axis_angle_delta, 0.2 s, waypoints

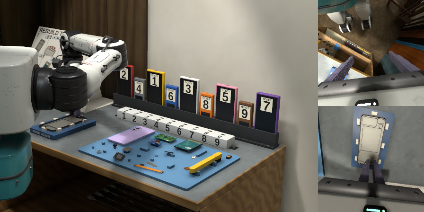R 608 -178 43, 0 0 -100, 64 77 0, 11. L 337 159 181, 0 0 -100, 0 100 0, 128. Camera -1168 -424 639, 95 -3 -31, -3 -100 1

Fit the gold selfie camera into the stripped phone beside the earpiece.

right position: -0.5 -0.5 0.2
left position: 0.0 0.0 0.0
